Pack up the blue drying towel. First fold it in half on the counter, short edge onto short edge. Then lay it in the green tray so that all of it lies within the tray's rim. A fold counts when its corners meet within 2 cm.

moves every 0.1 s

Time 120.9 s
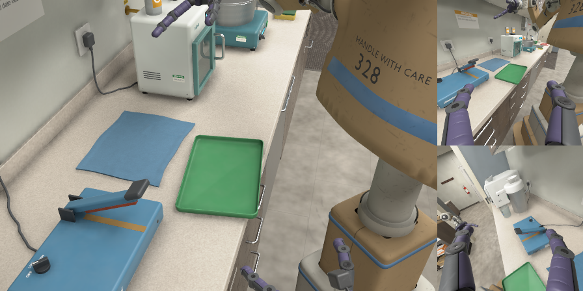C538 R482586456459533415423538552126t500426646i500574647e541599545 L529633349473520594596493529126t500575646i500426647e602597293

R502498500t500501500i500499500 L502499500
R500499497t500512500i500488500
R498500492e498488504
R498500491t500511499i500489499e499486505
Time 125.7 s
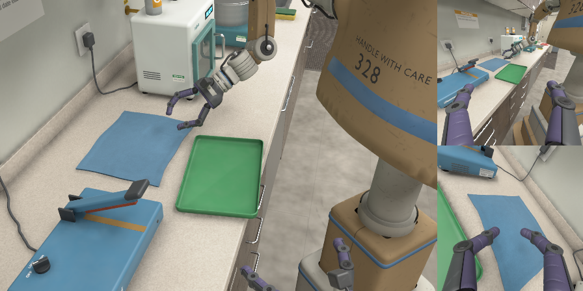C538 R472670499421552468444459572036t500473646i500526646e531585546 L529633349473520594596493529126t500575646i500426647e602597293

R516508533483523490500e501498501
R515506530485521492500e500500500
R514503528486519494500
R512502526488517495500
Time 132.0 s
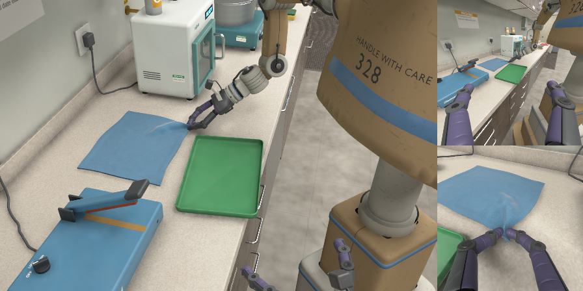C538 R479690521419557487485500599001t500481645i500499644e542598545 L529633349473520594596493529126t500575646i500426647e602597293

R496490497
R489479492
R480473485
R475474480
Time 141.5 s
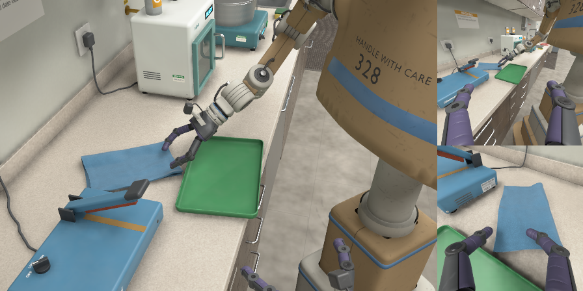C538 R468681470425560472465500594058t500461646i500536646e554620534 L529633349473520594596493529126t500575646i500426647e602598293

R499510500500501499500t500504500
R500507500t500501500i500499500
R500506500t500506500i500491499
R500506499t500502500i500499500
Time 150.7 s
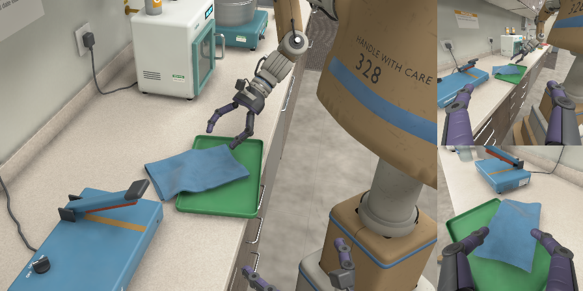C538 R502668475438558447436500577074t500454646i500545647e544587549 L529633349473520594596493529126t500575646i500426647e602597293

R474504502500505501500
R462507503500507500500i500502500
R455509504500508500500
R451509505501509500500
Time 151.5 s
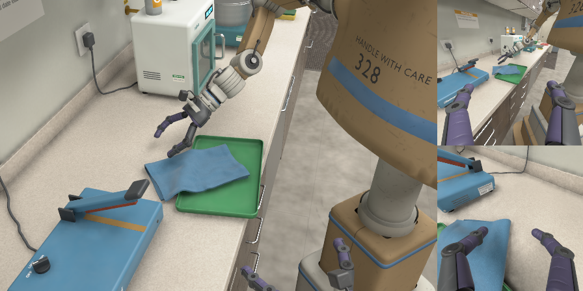C538 R462677479426557464456500590078t500452646i500547647e537600543 L529633349473520594596493529126t500575646i500426647e602597293

R473506503501505500500
R483508502500503500500
R490511502500502500500
R495513502
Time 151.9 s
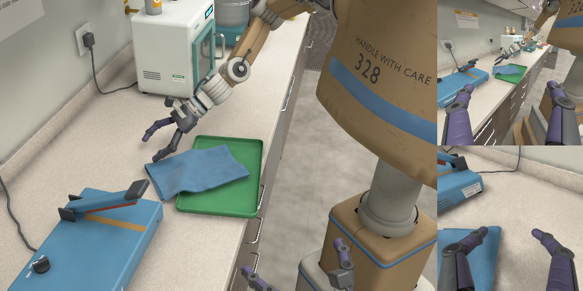C538 R455682480425557467460500592078t500452646i500547647e536607539 L529633349473520594596493529126t500575646i500426647e603597293

R499514502
R500512503
R499509505
R499504507
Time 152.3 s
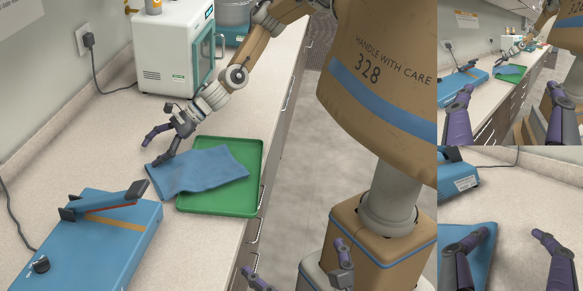C538 R454687481425557467460500592078t500452646i500547647e537611536 L529633349473520594596493529126t500575646i500426647e602597293

R499502507
R498501508
R498500507
R499499505
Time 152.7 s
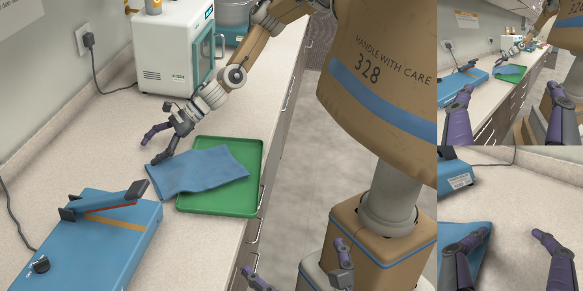C538 R452688484425557467460500592078t500452646i500547647e537611537 L529633349473520594596493529126t500575646i500426647e602597293

hold
hold
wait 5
R502485499t500498500i500502500
R504473499e492478511
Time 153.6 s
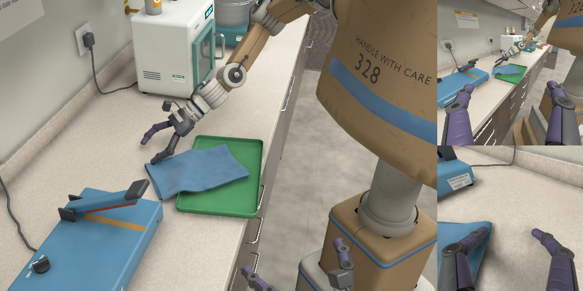C538 R452686485425557467460500592078t500452646i500547647e537609538 L529633349473520594596493529126t500575646i500426647e602597293

R516471495500501500500i500502500
R530476490
R541485485500501500500
R548494483500501500500
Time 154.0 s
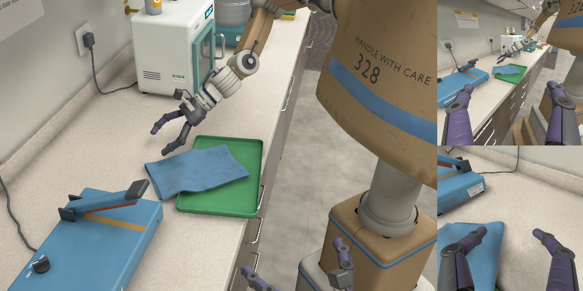C538 R463676481425558468461500592082t500450646i500549647e538601543 L529633349473520594596493529126t500575646i500426647e602598293

R551501483500501501500
R551506483500501501500
R547508484
R543510485
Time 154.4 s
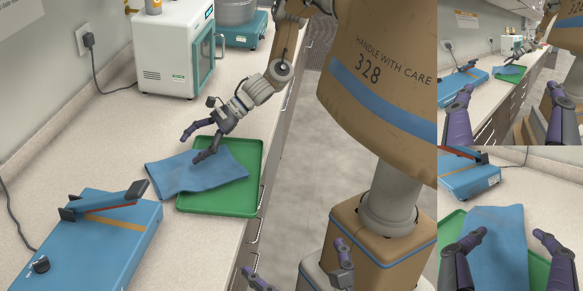C538 R484678474424558469462500593082t500450646i500549647e554610541 L529633349473520594596493529126t500575646i500426647e602598293

R531510489
R521512493e515512491
R512515497
R505517499
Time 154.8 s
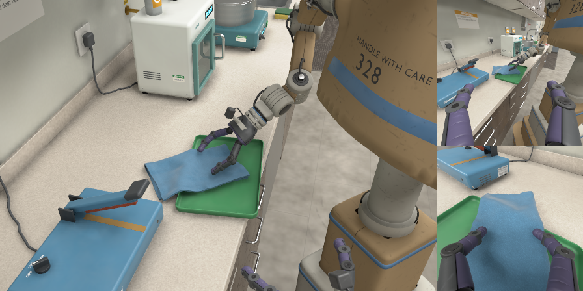C538 R494684470424557470463500593082t500450646i500549647e562616537 L529633349473520594596493529126t500575646i500426647e602597293

R502513501500497500500
R502508503500493500500
R503503505500488500500
R504501507500485499500
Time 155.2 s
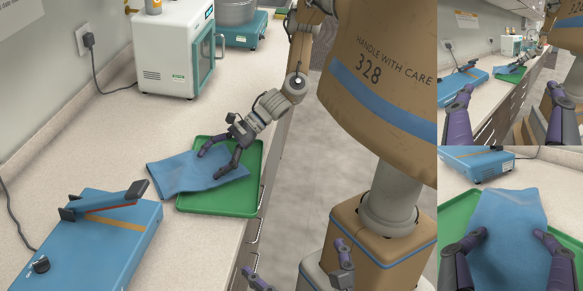C538 R494688471427557462454500589082t500450646i500549647e559614539 L529633349473520594596493529126t500575646i500426647e602597293

R505501507500483499500
R504501506500482500500i500501500
R504501506500481500500
R505501506500481499500
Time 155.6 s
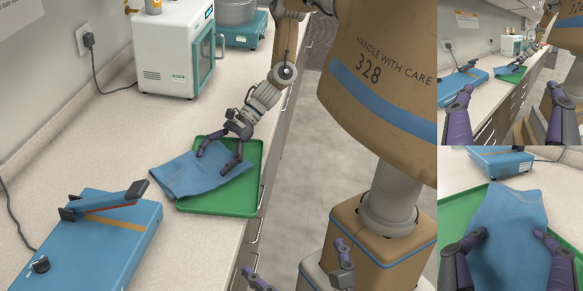C538 R496688473439557445433500574082t500450646i500549646e549604544 L529633349473520594596493529126t500575646i500426647e602598293

R505501505501481499500
R505501504501481500500
R505501504500481500500
R506501503500481499500
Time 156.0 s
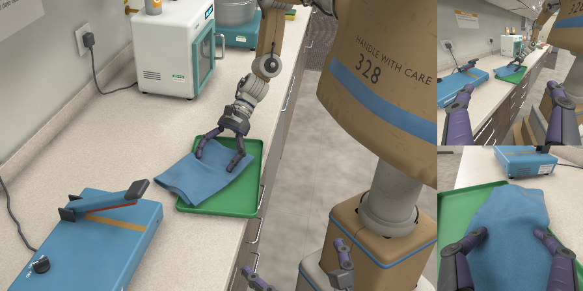C538 R498688474456557430416500554082t500451646i500550646e540598545 L529633349473520594596493529126t500575646i500426647e602598293

R506501502501482499500
R506501502501482500500i500500501
R507501502501481500500t500498501i500499501
R507501501501481499500
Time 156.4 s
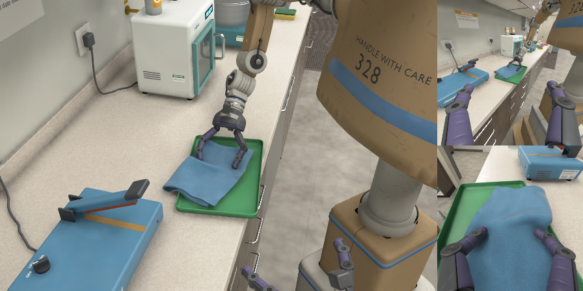C538 R500688474475557422405500530082t500452646i500551647e534594544 L529633349473520594596493529126t500575646i500426647e602598293

R507501500501482499500
R507501500501482500500t500499500
R507501500501485500500t500503499i500493500
R505501500501490500500t500507499i500488500
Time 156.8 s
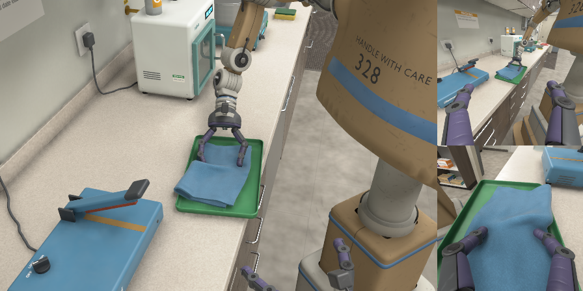C538 R503688474494557418400500507080t500452646i500549647e529594542 L529633349473520594596493529126t500575646i500426647e602598293

hold
Ri500493500
R502501501501499500500t500504500i500496500
Rt500504500i500496500
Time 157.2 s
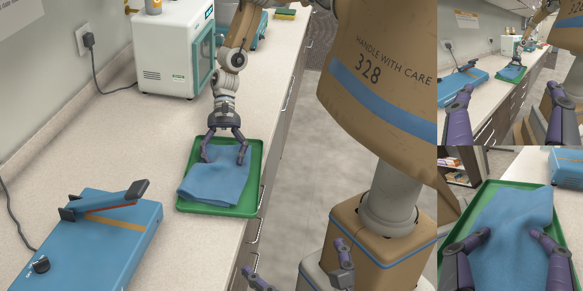C538 R503688474498557418400500502068t500457646i500542647e528594542 L529633349473520594596493529126t500575646i500426647e602598293

Ri500497500
R501499501
R501488500t500501500i500499500
R502476497500501500500t500496500i500504500
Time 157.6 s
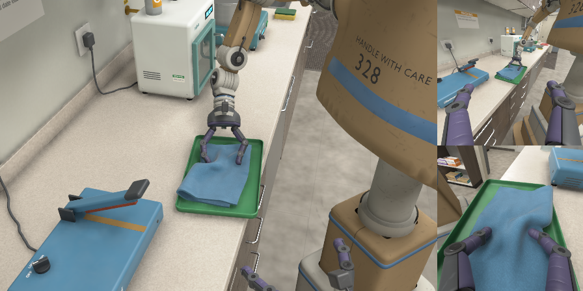C538 R503686474498558418400500502064t500460646i500540647e528592542 L529633349473520594596493529126t500575646i500426647e602598293

R505471483500505500500t500493500i500507500
R510475468500509500500
R512481458499512500500
R513487455499514500500
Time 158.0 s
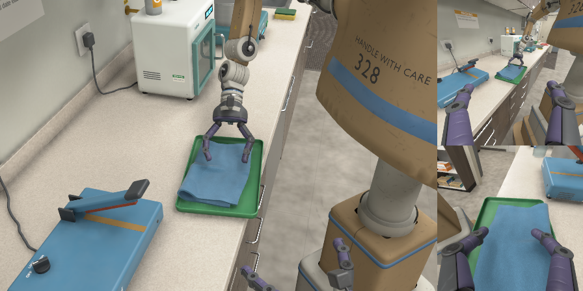C538 R506677462489558419401500514077t500453646i500546647e525585543 L529633349473520594596493529126t500575646i500426647e602598293

R511491463500512501500
R508493475500508501500
R505496487
R502498496
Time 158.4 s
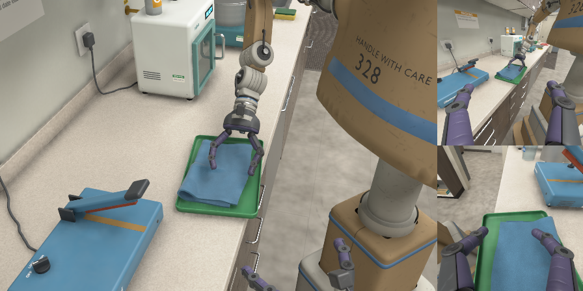C538 R509674451478558421403500526077t500453646i500547647e530592543 L529633349473520594596493529126t500575646i500426647e602598293

hold
hold
hold
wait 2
R502500500
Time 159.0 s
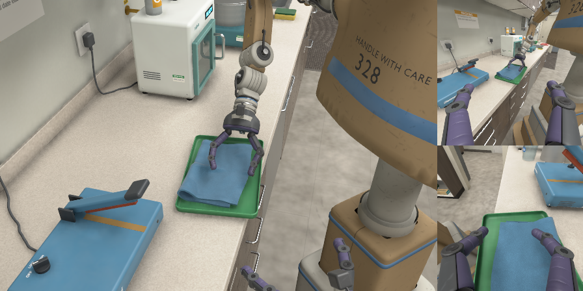C538 R509674451479557421403500526077t500453646i500547647e530592543 L529633349473520594596493529126t500575646i500426647e602598293

hold
hold
hold
R500503496500500501500t500513500i500488500
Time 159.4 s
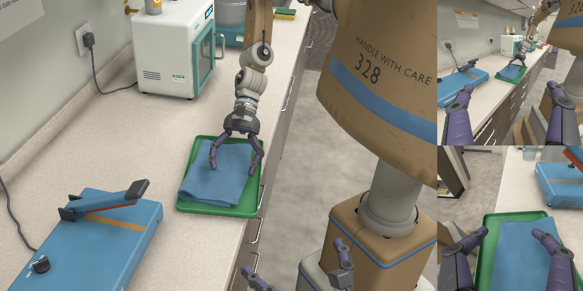C538 R509675450479557421403500526077t500453646i500547647e530592543 L529633349473520594596493529126t500575646i500426647e602598293

R499508491500500502500
R499510490501500503500t500512500i500488500
R499510490501500503500t500511500i500488500
R499510491501499502500t500511500i500488500
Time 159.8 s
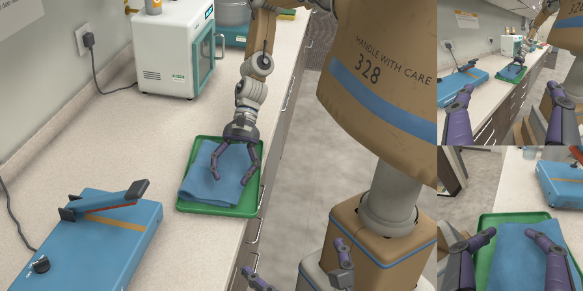C538 R508680446476557421404496526046t500469646i500532647e534600542 L529633349473520594596493529126t500575646i500426647e602598293

R500510491501499502500t500507499i500489498
R500509494t500503500i500496500
R501507496500500501500t500507498i500489497
R500505498500500501500t500515496i500479493
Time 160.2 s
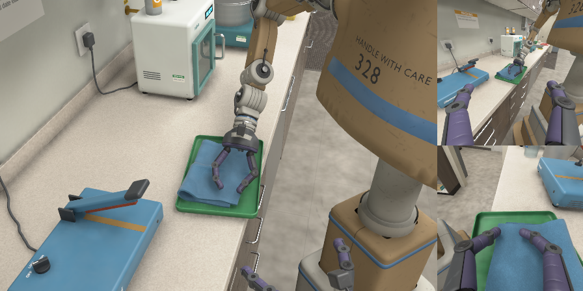C538 R508684444476557421403494525027t500478645i500521645e536606540 L529633349473520594596493529126t500575646i500426647e602598293

R500504498t500503500i500494499
R501505499t500495502i500507502
R502505500
R501505500
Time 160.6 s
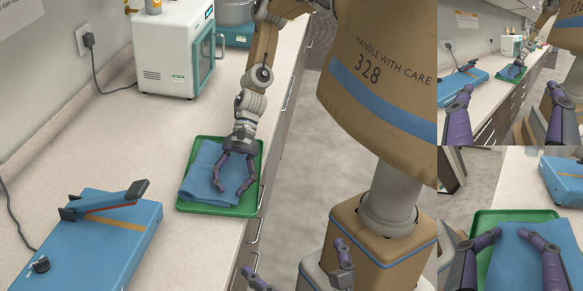C538 R507686443476557421403494525028t500477646i500522646e537608539 L529633349473520594596493529126t500575646i500426647e602598293

R501505500i500504501
R501505500
R501505500
hold
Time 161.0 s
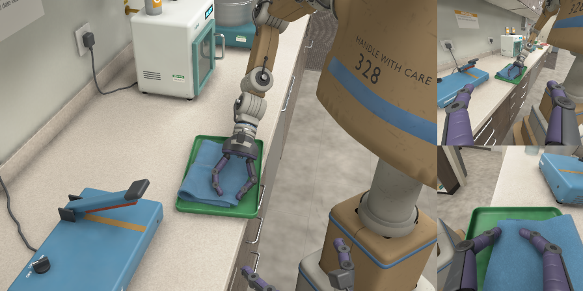C538 R507688443476557421403494525030t500476646i500524646e538610538 L529633349473520594596493529126t500575646i500426647e602598293

hold
hold
Rt500504501i500496501
Rt500504500
Rt500505500i500496500
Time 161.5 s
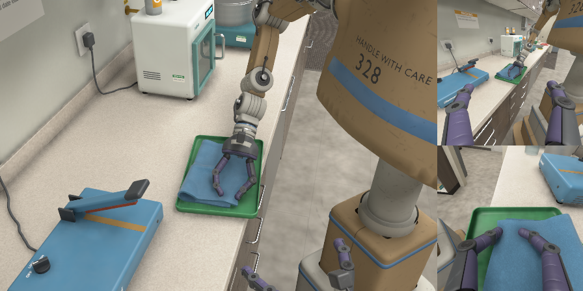C538 R507688443476557421403494525026t500479646i500522647e538610538 L529633349473520594596493529126t500575646i500426647e602598293

Rt500505500i500494500
Rt500505500i500494499
Rt500505500i500494500
Rt500505500i500494500
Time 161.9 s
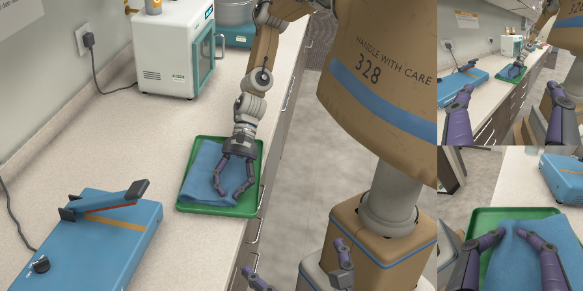C538 R507688443476557421403493525016t500485646i500518647e538610537 L529633349473520594596493529126t500575646i500426647e602598293

Rt500505500i500494500
Rt500505500i500494499
R502502501501500500500t500505500i500493499
Rt500505500i500493499
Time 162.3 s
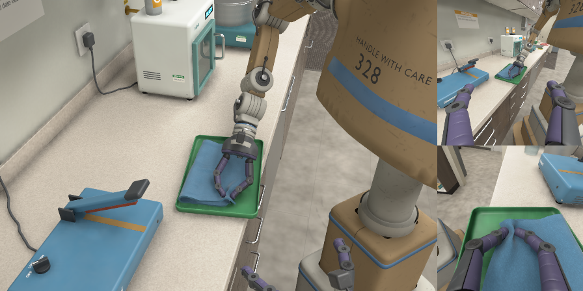C538 R507688443475557421404493525008t500490646i500515647e538610537 L529633349473520594596493529126t500575646i500426647e602598293

Rt500506500i500498500
Rt500506499i500499499
Rt500507499
Rt500511494i500481492
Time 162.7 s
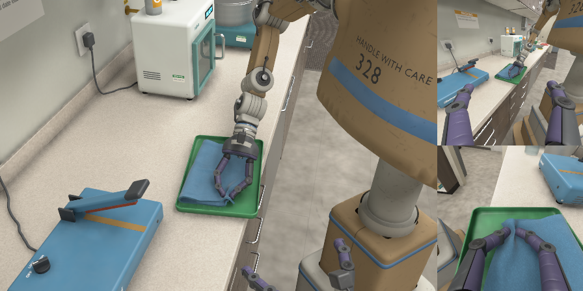C538 R507688443475557421403493525006t500494647i500516647e538610537 L529633349473520594596493529126t500575646i500426647e602598293

Rt500520488i500466483
Rt500527481i500456472
Rt500526483i500459474
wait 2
R505501501t500522485i500463477
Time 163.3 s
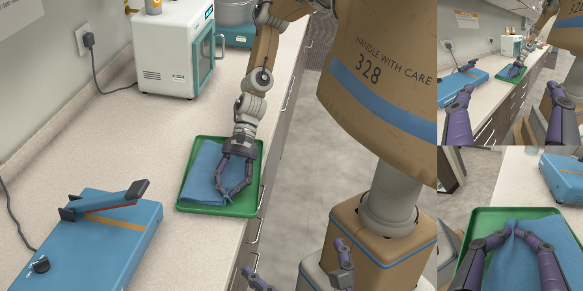C538 R507688443475557422404493525001t500495645i500513646e538610537 L529633349473520594596493529126t500575646i500426647e602598293

R507501500501500500500t500509493i500478489
R509501499501500501500t500492499i500498498
R509501499t500487501i500505501
R509500499500500501500t500487501i500507501e500501499
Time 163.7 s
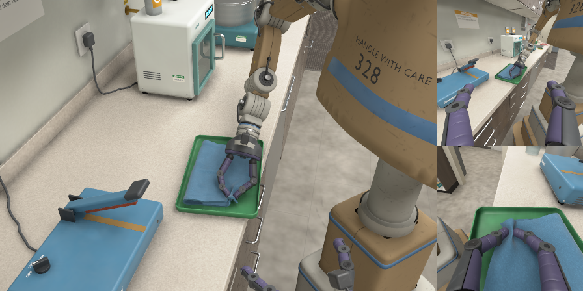C538 R509689442474557422404491525008t500489645i500513645e539611538 L529633349473520594596493529126t500575646i500426647e602598293

R509500499t500489502i500507502e500501499
R508501499501500501500t500492501i500505501
R507501499t500494501
R506501500t500497501i500499500
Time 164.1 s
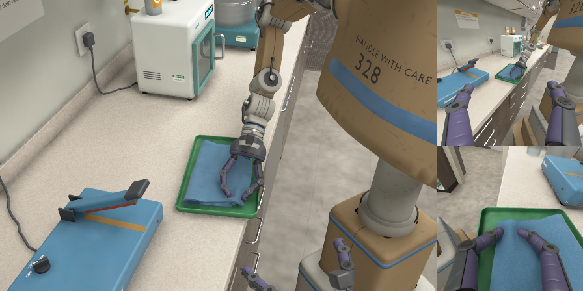C538 R512688442474557422404490525024t500480645i500521647e540611538 L529633349473520594596493529126t500575646i500426647e602597293

R504501500t500503500i500492498
Rt500509498i500484495
Rt500513495i500478491
Rt500510497i500484494
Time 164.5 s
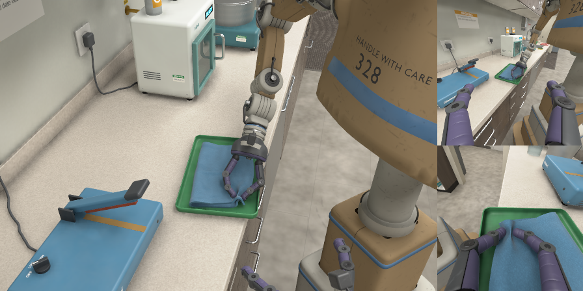C538 R512688442474557422404490525006t500487644i500510644e540611538 L529633349473520594596493529126t500575646i500426647e602597293

Rt500504499i500494498
Rt500502500i500497500
R500500501t500499500i500501500
R499500501t500491501i500510502
R497500501t500484502i500519503
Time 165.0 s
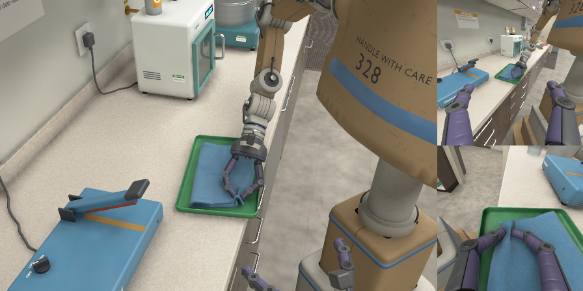C538 R512688442474557422404490525012t500484644i500512644e540611538 L529633349473520594596493529126t500575646i500426647e602597293

R497500501t500483502i500521503
R497500502t500485502i500519502
R498501502t500488501i500514500
R498501501t500489501i500511500
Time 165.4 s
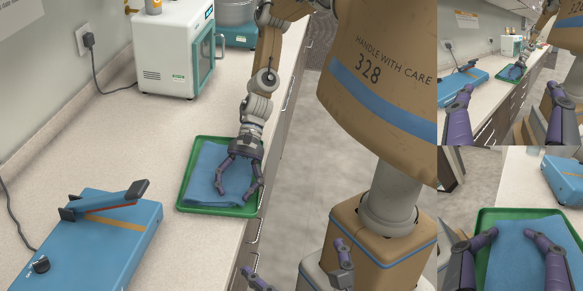C538 R510688442474557422404490525045t500471645i500533646e539611538 L529633349473520594596493529126t500575646i500426647e602597293

R498501501
R500493501t500498501i500499500
R502481500501502500500t500508499i500487498
R503477499501508499500t500519496i500473494
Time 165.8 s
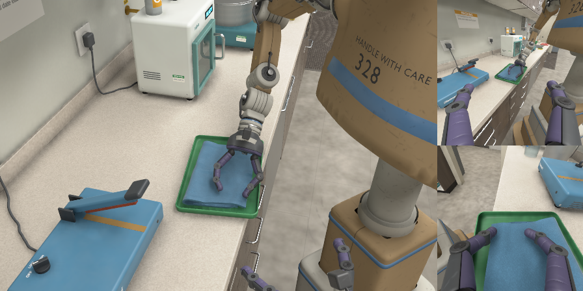C538 R509683442472558423404491528042t500471645i500530645e538608539 L529633349473520594596493529126t500575646i500426647e602597293

R505483499501513498500t500527491i500463487
R506489499501516497500t500494502i500505502
R507492499501517496500t500485504
R507494499502518496500
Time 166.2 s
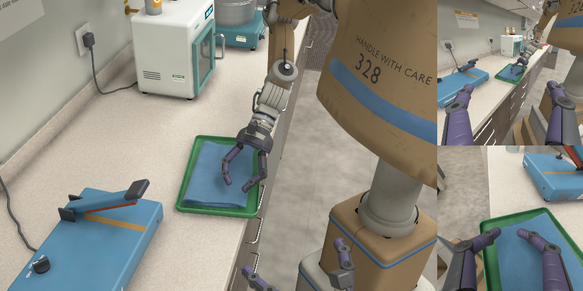C538 R511679442458561433413495549035t500473646i500524646e545610540 L529633349473520594596493529126t500575646i500426647e602597293

R506495499502518497500i500511502
R506496499502517497500
R506497499502518496500
R506497499502518496500
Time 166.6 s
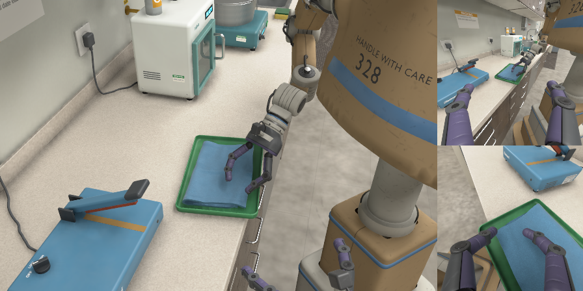C538 R513678442446566447429498570045t500469646i500530646e559619535 L529633349473520594596493529126t500575646i500426647e602597293

R506496499501518496500
R506496499502517497500
R506497499502518497500
R505497499502517496500
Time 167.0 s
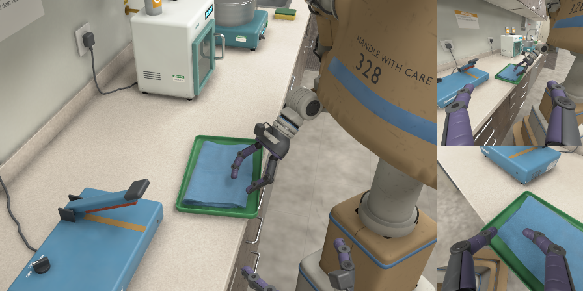C538 R515677442439570464449500586045t500469646i500531646e580627520 L529633349473520594596493529126t500575646i500426647e602597293

R505497499502515496500
R504498500501512498500
R503499500501509499500
R501499501501505499500
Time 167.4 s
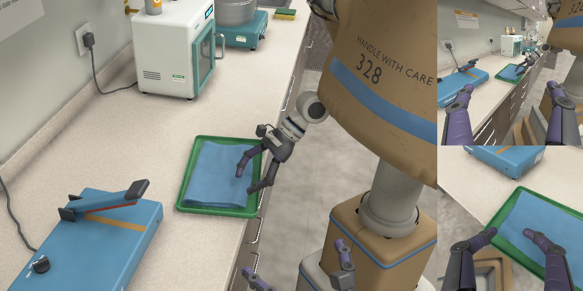C538 R517677441437573475463500593045t500469646i500530646e592630505 L529633349473520594596493529126t500575646i500426647e602597293

hold
hold
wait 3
R500499502
hold
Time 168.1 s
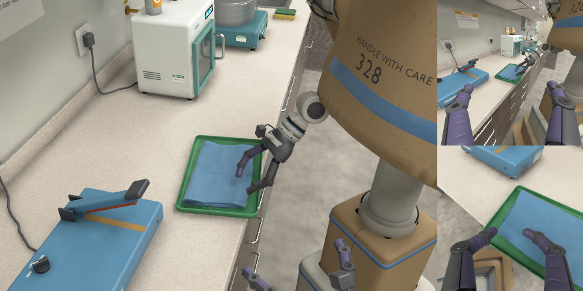C538 R516677442437573475463500593045t500469646i500530646e593630503 L529633349473520594596493529126t500575646i500426647e602597293

hold
R499504500503502498500t500502500i500498500
R498508499507505497500t500505500i500495500
R499511497509506496500e505509456
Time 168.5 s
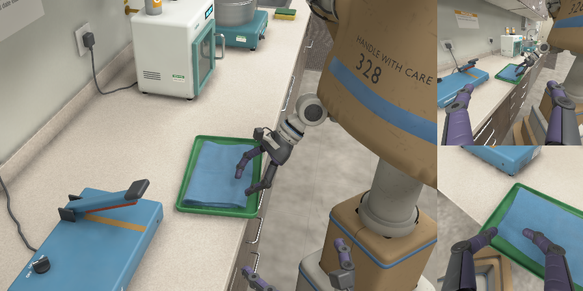C538 R516679442438576481467496594042t500471646i500529646e595632496 L529633349473520594596493529126t500575646i500426647e602597293

R499513497508505495500t500505500i500495500e497510462
R499513498506504496500t500505500i500495500e494508474
R500513501504502498500t500502499i500497499
R500512502502501499500t500510497i500486496
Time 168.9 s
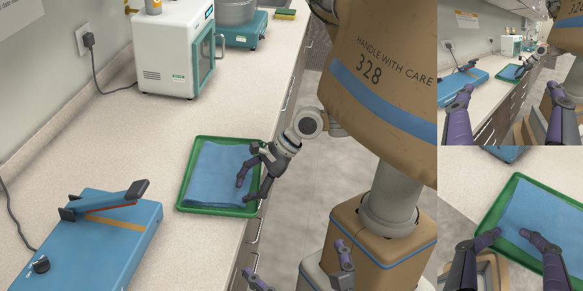C538 R515685440441580492471489595030t500477646i500523646e593635486 L529633349473520594596493529126t500575646i500426647e602597293

R500512502t500503499i500495499
R501507501t500508498i500488497
Rt500498501i500502501
Rt500501501i500497500
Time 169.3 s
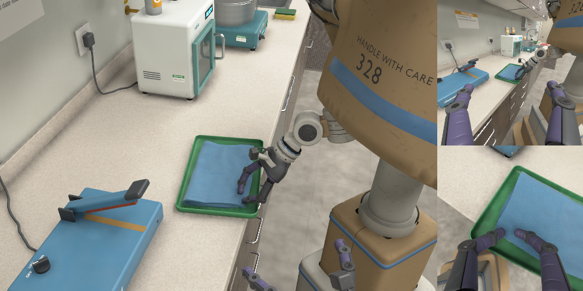C538 R516688440441580492472489595014t500484644i500514644e592635486 L529633349473520594596493529126t500575646i500426647e602597293

Rt500500501
Rt500499501i500499500
R500501503t500507498i500489496
R499501504t500516493i500476488
R499500505t500523488i500467480
